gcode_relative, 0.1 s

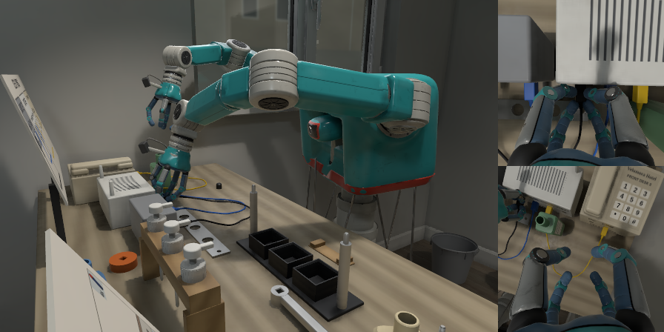R 600 -139 199, 27 21 -94, -9 -97 -24, 45, tips 0 -29 123, 29 0 124, 0 29 123, -29 0 123. L 600 100 50, 37 13 -92, 85 -44 28, 15, tips 0 15 121, 17 0 122, 0 -14 122, -12 0 123. Base. Camera 551 941 351, -20 -94 -27, -98 21 -1

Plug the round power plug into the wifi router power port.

T2 G91 G1 X-3.4 Y-0.8 Z0.1 A0.0 B0.0 C0.0 S0.0
